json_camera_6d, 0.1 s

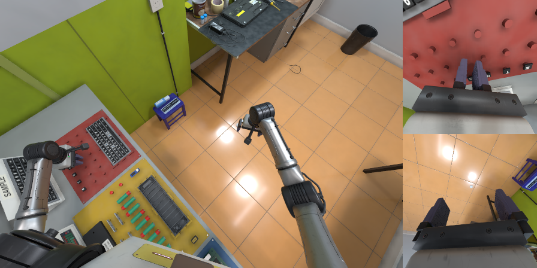R 239 -21 774, 0 36 93, -97 -24 9, 94. L -590 128 736, 0 36 93, 26 90 -35, 15. Camera 773, 0 -36 -93
{"right": {"position": [0.239, -0.021, 0.774], "rotation": [-0.257, 0.901, -0.350, -0.966, -0.240, 0.093], "gripper": 0.094}, "left": {"position": [-0.590, 0.128, 0.736], "rotation": [0.966, -0.241, 0.092, 0.258, 0.900, -0.352], "gripper": 0.015}}

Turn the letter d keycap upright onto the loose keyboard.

{"right": {"position": [0.239, -0.021, 0.774], "rotation": [-0.257, 0.901, -0.350, -0.967, -0.239, 0.094], "gripper": 0.094}, "left": {"position": [-0.630, 0.149, 0.731], "rotation": [0.804, -0.554, 0.214, 0.594, 0.749, -0.294], "gripper": 0.026}}
